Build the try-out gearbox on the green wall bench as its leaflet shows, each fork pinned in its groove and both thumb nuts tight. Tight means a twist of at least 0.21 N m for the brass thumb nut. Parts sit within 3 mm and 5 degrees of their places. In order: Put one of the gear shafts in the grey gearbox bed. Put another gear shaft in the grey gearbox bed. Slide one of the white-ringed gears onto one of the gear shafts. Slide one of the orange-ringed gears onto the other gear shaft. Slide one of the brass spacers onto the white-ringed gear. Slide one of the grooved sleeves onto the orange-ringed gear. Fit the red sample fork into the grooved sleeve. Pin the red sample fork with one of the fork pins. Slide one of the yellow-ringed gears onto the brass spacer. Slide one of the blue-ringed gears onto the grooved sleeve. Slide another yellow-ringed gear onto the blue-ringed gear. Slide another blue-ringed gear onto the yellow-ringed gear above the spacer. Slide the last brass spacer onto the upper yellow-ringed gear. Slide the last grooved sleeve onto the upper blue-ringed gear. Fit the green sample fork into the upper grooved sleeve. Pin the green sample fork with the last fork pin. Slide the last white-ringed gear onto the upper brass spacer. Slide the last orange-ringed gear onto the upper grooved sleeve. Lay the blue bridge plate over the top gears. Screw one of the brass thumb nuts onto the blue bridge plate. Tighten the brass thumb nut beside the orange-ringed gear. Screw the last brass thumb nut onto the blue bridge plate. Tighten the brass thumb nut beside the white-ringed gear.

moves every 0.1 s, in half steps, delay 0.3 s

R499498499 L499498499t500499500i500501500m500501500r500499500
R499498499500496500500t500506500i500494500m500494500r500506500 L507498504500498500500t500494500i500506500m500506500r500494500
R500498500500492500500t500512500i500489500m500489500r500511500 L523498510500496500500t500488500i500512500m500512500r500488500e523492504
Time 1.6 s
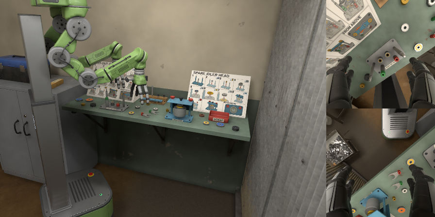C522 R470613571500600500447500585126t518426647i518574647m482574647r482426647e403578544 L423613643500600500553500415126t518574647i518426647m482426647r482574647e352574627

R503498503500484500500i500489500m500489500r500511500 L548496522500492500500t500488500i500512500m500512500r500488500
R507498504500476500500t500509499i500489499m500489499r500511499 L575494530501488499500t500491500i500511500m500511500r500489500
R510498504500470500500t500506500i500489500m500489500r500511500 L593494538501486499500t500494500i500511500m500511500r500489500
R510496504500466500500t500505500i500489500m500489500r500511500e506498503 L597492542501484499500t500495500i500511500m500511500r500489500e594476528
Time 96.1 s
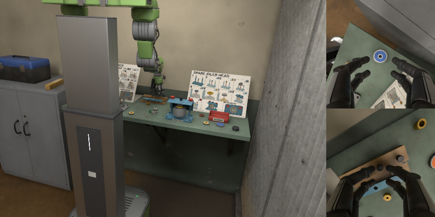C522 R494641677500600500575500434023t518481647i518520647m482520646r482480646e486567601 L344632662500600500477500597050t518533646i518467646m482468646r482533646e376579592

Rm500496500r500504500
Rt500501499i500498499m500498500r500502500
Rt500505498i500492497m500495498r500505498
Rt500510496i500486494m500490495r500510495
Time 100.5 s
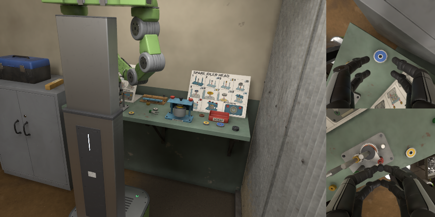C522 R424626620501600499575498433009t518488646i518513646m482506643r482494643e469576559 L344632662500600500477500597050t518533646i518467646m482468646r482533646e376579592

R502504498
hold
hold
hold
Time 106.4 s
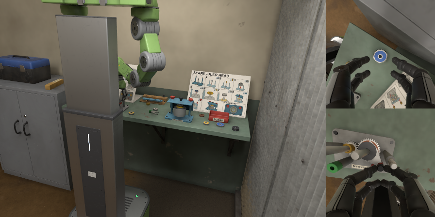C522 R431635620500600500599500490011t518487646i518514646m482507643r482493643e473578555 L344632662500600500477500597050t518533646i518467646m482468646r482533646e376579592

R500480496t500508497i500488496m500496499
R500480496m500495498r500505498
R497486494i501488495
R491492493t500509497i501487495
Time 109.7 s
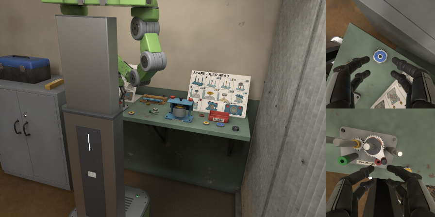C522 R428631617500600500600500490027t518479646i518522647m482521646r482478646e472577555 L344632662500600500477500597050t518533646i518467646m482468646r482533646e376579592

R517500506500472500500t500499501i500501501m500502501r500499501
R513500505500476500500
R508508503500484500500
R506516501
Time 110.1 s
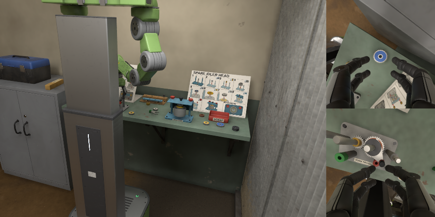C522 R431631619501600500600499507019t518482646i518518646m482517646r482482646e473576555 L344632662500600500477500597050t518533646i518467646m482468646r482533646e376579592

R504516500500498500500
R502514498
R500510498
R500506496
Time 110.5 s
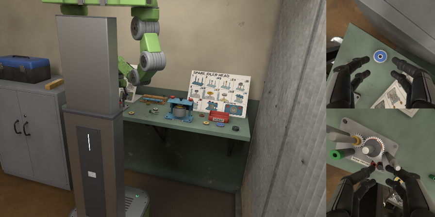C522 R432634620501600499599500517022t518481647i518519647m482519647r482481647e473576555 L344632662500600500477500597050t518533646i518467646m482468646r482533646e376579592

hold
R502500498
hold
Rt500506500i500495500m500495500r500505500
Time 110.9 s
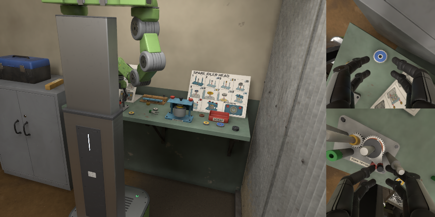C522 R432635620501600499599500517022t518481647i518519647m482519647r482481647e473577555 L344632662500600500477500597050t518533646i518467646m482468646r482533646e376579592

R502498498
Rt500506500i500495500m500495500r500505500
Rt500504500i500495500m500494500r500505500
Rt500505498i500494498m500494498r500506498
Rt500512495i500483493m500484493r500516493
Rt500518491i500475487m500478488r500522488
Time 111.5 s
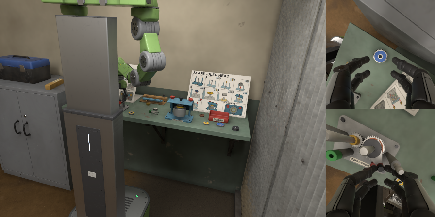C522 R432635620501600499599500517013t518486647i518515647m482515647r482485647e473577555 L344632662500600500477500597050t518533646i518467646m482468646r482533646e376579592

Rt500515493i500478489m500484492r500516492
Rt500516493i500479490r500513494
Rt500515494i500480491m500488495r500512495
hold
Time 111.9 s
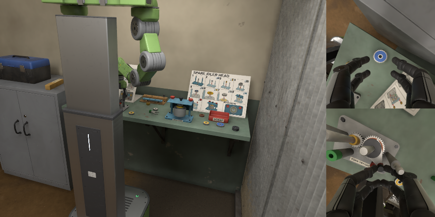C522 R432635620501600499599500517009t518488646i518513646m482505643r482494643e473577555 L344632662500600500477500597050t518533646i518467646m482468646r482533646e376579592

Rt500514494m500489495r500511495
Rt500513494i500482492m500490495r500510495
Rt500512495i500484493m500492496r500508496
Rt500511495i500485494m500493497r500507497
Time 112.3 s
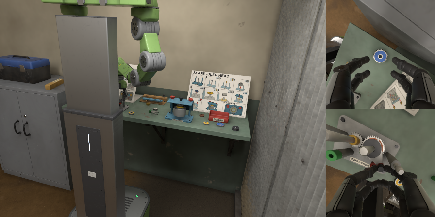C522 R432635620501600499599500517009t518488647i518513646m482505644r482494644e473577555 L344632662500600500477500597050t518533646i518467646m482468646r482533646e376579592

Rm500494497r500506497
Rt500510495i500486494
R502496498t500510496i500486495r500505498
R502490498m500494498
R502486498t500511496i500485494m500493497r500507497
R502484498
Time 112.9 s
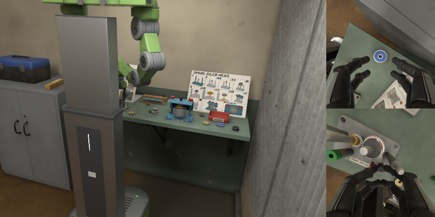C522 R432635620501600499599500517009t518488647i518513646m482506644r482494644e473577555 L344632662500600500477500597050t518533646i518467646m482468646r482533646e376579592

R500484498t500510496
R498486496i500486495m500495498r500506498
R497490494t500509496i500487495r500504498
R497492494t500508496i500488495m500496498
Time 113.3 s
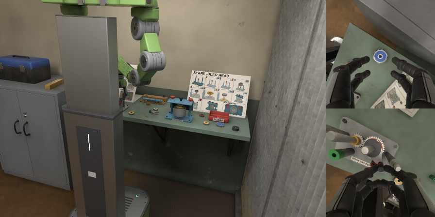C522 R432633620500600500599500517010t518488647i518514647m482506644r482494644e473576555 L344632662500600500477500597050t518533646i518467646m482468646r482533646e376579592

R496494496t500508497m500497499r500503499
R495494494i500489496
R495494494i500488495m500496498r500504498
R495496494t500509496i500488496
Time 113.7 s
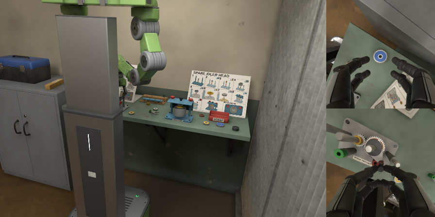C522 R432631619501600500599499517010t518488647i518514647m482506644r482493644e473575555 L344632662500600500477500597050t518533646i518467646m482468646r482533646e376579592

Ri500489496r500504498
R500498496m500497499r500503499
Rt500508497
Rm500496498r500504498
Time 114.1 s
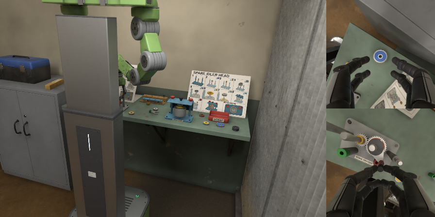C522 R430630619501600499599499517010t518487647i518513646m482506644r482493644e472575555 L344632662500600500477500597050t518533646i518467646m482468646r482533646e376579592

hold
hold
R500498498
R496500496
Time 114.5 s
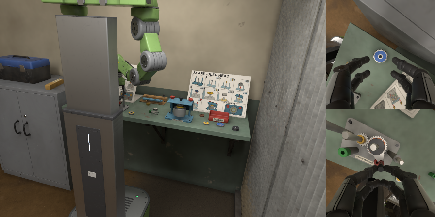C522 R430630619501600499599500517010t518488647i518514647m482506644r482493644e472575555 L344632662500600500477500597050t518533646i518467646m482468646r482533646e376579592

R493500495
R493500495
R494500497
R494502497
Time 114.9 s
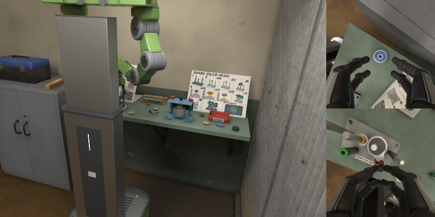C522 R430630619501600499599500517010t518488647i518514647m482506644r482493644e472575555 L344632662500600500477500597050t518533646i518467646m482468646r482533646e376579592

hold
R498500496
hold
hold
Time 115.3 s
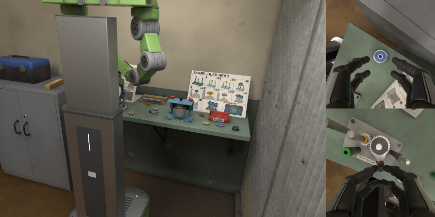C522 R428630618501600499599499517010t518488647i518514647m482506644r482493644e472575556 L344632662500600500477500597050t518533646i518467646m482468646r482533646e376579592

hold
R500500496
hold
hold
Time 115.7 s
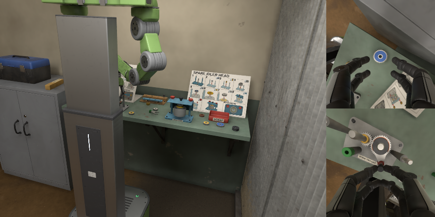C522 R427630618501600499599500517010t518488647i518514647m482506644r482493644e472575556 L344632662500600500477500597050t518533646i518467646m482468646r482533646e376579592

R502498498
hold
hold
hold
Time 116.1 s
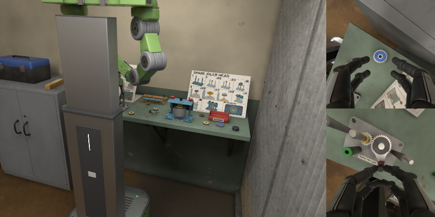C522 R427631618501600499599500517010t518488647i518514647m482506644r482493644e472575556 L344632662500600500477500597050t518533646i518467646m482468646r482533646e376579592

R502500496
hold
hold
R502502498
R502504498
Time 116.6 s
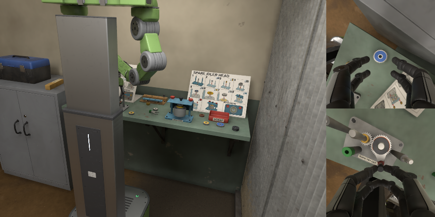C522 R427631618501600499599500517010t518488647i518514647m482506644r482493644e472576556 L344632662500600500477500597050t518533646i518467646m482468646r482533646e376579592

R502506498
R502506498
hold
hold
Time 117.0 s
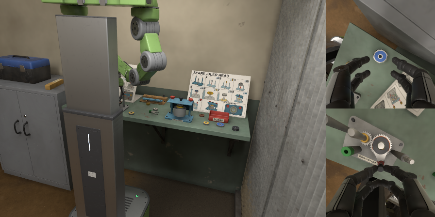C522 R427631618501600499599500517010t518488647i518514647m482506644r482493644e472576556 L344632662500600500477500597050t518533646i518467646m482468646r482533646e376579592

hold
R502502500
R502508500
R502510500
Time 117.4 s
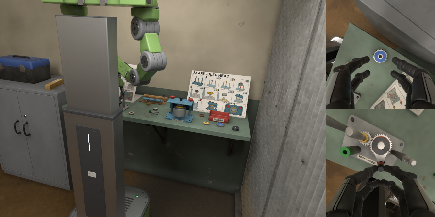C522 R427632618501600499599500517010t518488647i518514647m482506644r482493644e472576555 L344632662500600500477500597050t518533646i518467646m482468646r482533646e376579592

R502510498
R502508498502500502500
R502506498t500507497i500491497m500497499r500503499
Rt500502499i500497499m500499500r500501500
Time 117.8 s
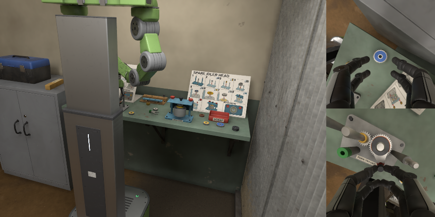C522 R428634618501600499599500517010t518488647i518514647m482506644r482493644e472577556 L344632662500600500477500597050t518533646i518467646m482468646r482533646e376579592

Rt500499500i500501500m500501500r500499500
Rt500499500i500501500m500501500r500499500
Rt500498500i500502500m500502500r500498500
Rt500498500i500502500m500503500r500497500
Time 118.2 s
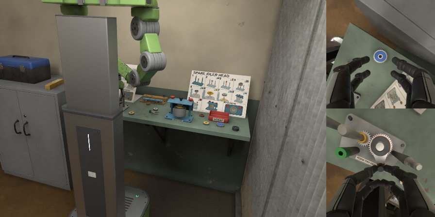C522 R428635618500600500599500517012t518487647i518514647m482507644r482493644e472577555 L344632662500600500477500597050t518533646i518467646m482468646r482533646e376579592

R502500498t500495499i500505499m500506500r500494500
Ri500504499m500508501r500493501
Ri500502500m500507502r500493502
Rt500499500m500506502r500495502
hold
Rt500501500i500499500r500498501
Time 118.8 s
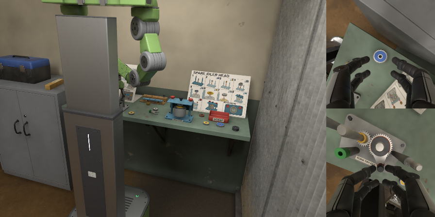C522 R428635618500600500599500517022t518481646i518519646m482513645r482486645e472577555 L344632662500600500477500597050t518533646i518467646m482468646r482533646e376579592

hold
hold
R502486498t500494500i500506500m500507500r500493500
R502470496t500493500i500507500m500508500r500492500
R509460493500504500500
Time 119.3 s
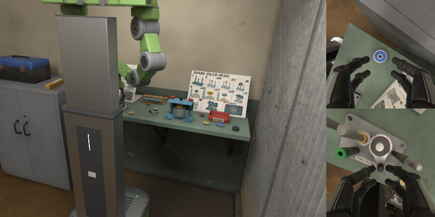C522 R428635618500600500599500517021t518482646i518519647m482518646r482482647e472577555 L344632662500600500477500597050t518533646i518467646m482468646r482533646e376579592

R519458490500510500500
R529474487500522500500
R534496484500530498500
R538510482500534498500
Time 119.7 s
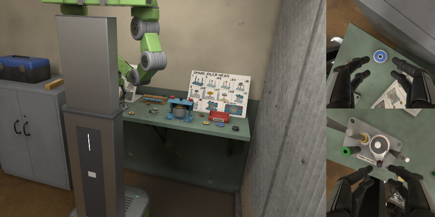C522 R429628617500600500599500514034t518475646i518525647m482525646r482475647e473575554 L344632662500600500477500597050t518533646i518467646m482468646r482533646e376579592

R540518479500534500500
R542520479500534500500
R542520479500534500500
R542520479500534500500
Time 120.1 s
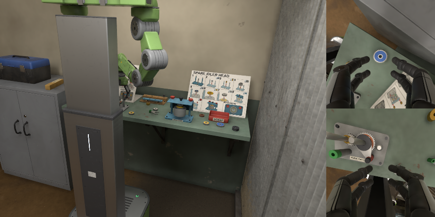C522 R437629614500600500599500489035t518475646i518526647m482526646r482474647e477576548 L344632662500600500477500597050t518533646i518467646m482468646r482533646e376579592

R542520479500532498500
R540520479500532498500
R534524482500530500500
R526530485500524500500
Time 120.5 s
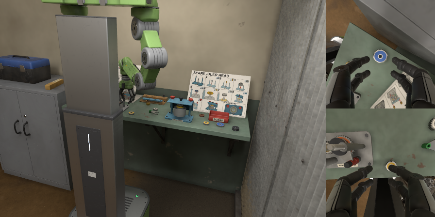C522 R445633610500600500594500467035t518475646i518526647m482526646r482474647e480578543 L344632662500600500477500597050t518533646i518467646m482468646r482533646e376579592

R519534490500514500500
R511528495500506500500
R506518497
R502510498
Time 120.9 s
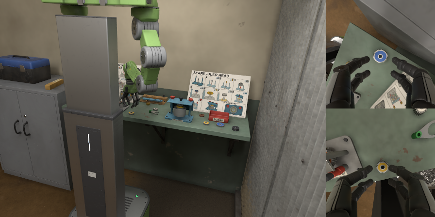C522 R452640607500600500586500448035t518475646i518526647m482526646r482474647e483580536 L344632662500600500477500597050t518533646i518467646m482468646r482533646e376579592

hold
hold
hold
R502512496
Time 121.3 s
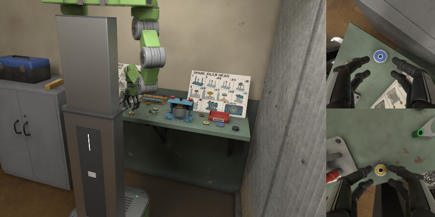C522 R453643607500600500585500448035t518475646i518526647m482526646r482474647e483581536 L344632662500600500477500597050t518533646i518467646m482468646r482533646e376579592

R501524494
R502530496
R502534496t500502500i500497500m500497500r500503500
R502528498t500508500i500492500m500492500r500509500
R502518498t500510500i500495500m500490500r500505500
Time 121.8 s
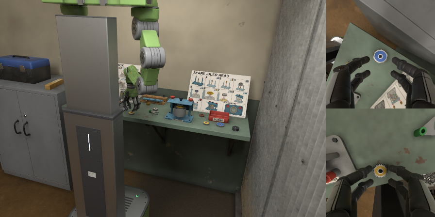C522 R453646606500600500585500448035t518475646i518526647m482526646r482474647e483582535 L344632662500600500477500597050t518533646i518467646m482468646r482533646e376579592

R500508498t500505500i500495500m500495500r500505500
Rt500503500i500495500m500496500r500505500
Rt500499500m500499500
Rt500501500i500499500r500501500
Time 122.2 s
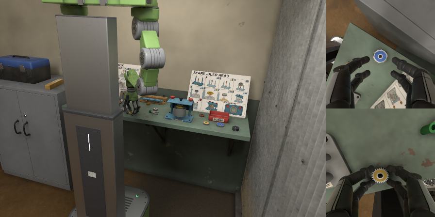C522 R453651606500600500585500448023t518482647i518521647m482519647r482479647e483583535 L344632662500600500477500597050t518533646i518467646m482468646r482533646e376579592

Rt500506498i500494498m500491497r500507497
R504496496t500511496i500486494m500484494r500515494
R502480496t500514494i500482492m500479492r500519492
R498452500t500512495
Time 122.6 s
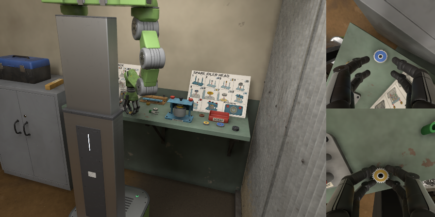C522 R453651606500600500585500448019t518483647i518518647m482519647r482481647e483583536 L344632662500600500477500597050t518533646i518467646m482468646r482533646e376579592

R492432501500502500500i500485494m500482493
R471428511500512500500m500483493
R450432522500522498500
R435438529500530498500
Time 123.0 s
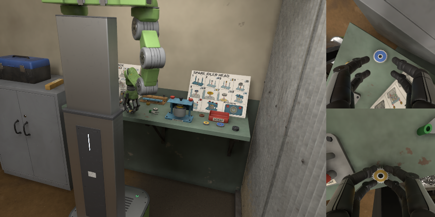C522 R453646606500600500585500448013t519486646i518515645m482515646r482484645e483582535 L344632662500600500477500597050t518533646i518467646m482468646r482533646e376579592

R425442535500534500500
R424446537498534502500
R424450539498534502500
R425452545500534500500
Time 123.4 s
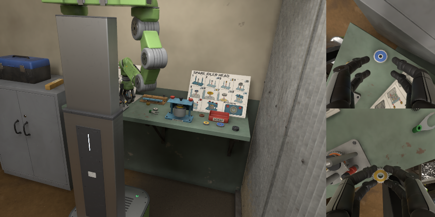C522 R441630611501600500574500433013t519486645i518515645m482515646r482484645e478579547 L344632662500600500477500597050t518533646i518467646m482468646r482533646e376579592

R427456550502534500500
R432462556502532502500
R436470557500532502500
R447478552500528502500
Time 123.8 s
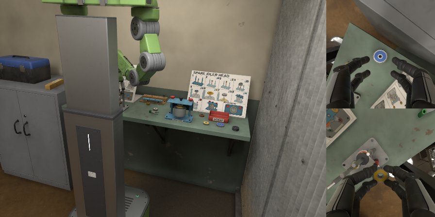C522 R425620621501600500555499416013t519486645i518515645m482515646r482484645e466575563 L344632662500600500477500597050t518533646i518467646m482468646r482533646e376579592

R460486541502520502500
R480498520502510502500
R494508505
R502510498t499510496i501486495m501484493r501516494
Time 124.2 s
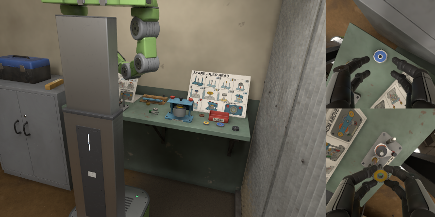C522 R412615633501600499536499407013t519486645i518515645m482515646r482484645e457571574 L344632662500600500477500597050t518533646i518467646m482468646r482533646e376579592

hold
hold
R502502498
hold
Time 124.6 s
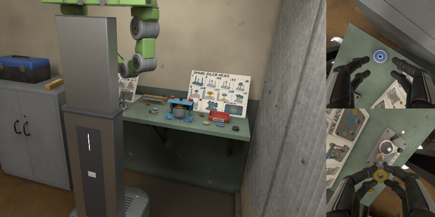C522 R409616636500600500532500405013t519486646i518515645m482515646r482484645e455571576 L344632662500600500477500597050t518533646i518467646m482468646r482533646e376579592

hold
Ri501487495m501484493r501515494
hold
R504498498
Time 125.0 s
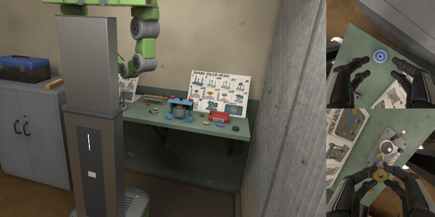C522 R409616636500600500532500405013t519486646i518515645m482515646r482484645e455572576 L344632662500600500477500597050t518533646i518467646m482468646r482533646e376579592

R510498501
R516498502
R520498502
R521500504
R517502504i501487495m501484493r501515494
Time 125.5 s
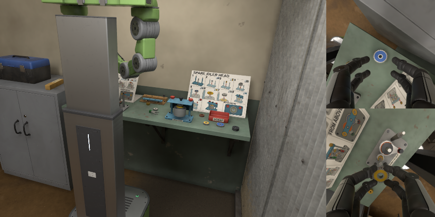C522 R411616636500600500532500405013t519486646i518515645m482515646r482484645e456572576 L344632662500600500477500597050t518533646i518467646m482468646r482533646e376579592

R512506501i501487495m501484493r501515494
R506510499i501487495m501484493r501515494
R502514498i501487495m501484493r501515494
R502514498i501487495m501484493r501515494
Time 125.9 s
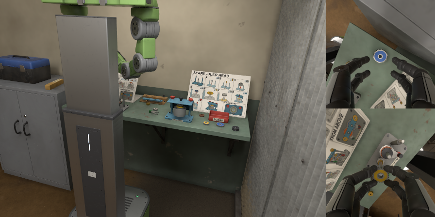C522 R414617637500600500532500405013t519486646i518515645m482515646r482484645e458572576 L344632662500600500477500597050t518533646i518467646m482468646r482533646e376579592

R502510498i501487495m501484493r501515494
R502510498502502500500i501487495m501484493r501515494
R502512496i501487495m501484493r501515494
R502506496500500500500i501487495m501484493r501515494
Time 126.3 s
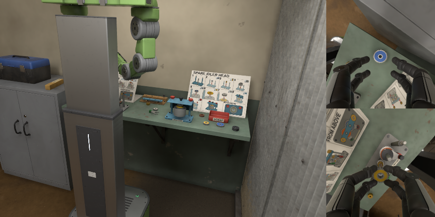C522 R415620637500600500532500405013t519486646i518515645m482515646r482484645e458574576 L344632662500600500477500597050t518533646i518467646m482468646r482533646e376579592

Ri501487495m501484493r501515494
Ri501487495m501484493r501515494
Ri502487495m502484493r502515494
R502500498i502487495m502484493r502515494
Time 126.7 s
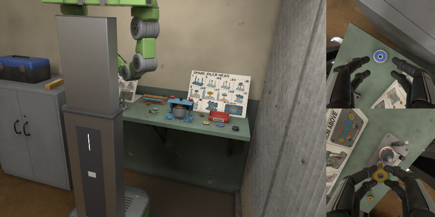C522 R415622637500600500532500405013t519486646i518515645m482515646r482484645e458575575 L344632662500600500477500597050t518533646i518467646m482468646r482533646e376579592

R502510498i502487495m502484493r502515494
R500524498i502487495m502484493r502515494
R500536498i502487495m502484493r502515494
R500544498i502487495m502484493r502515494
R502542498i502487495m502484493r502515494
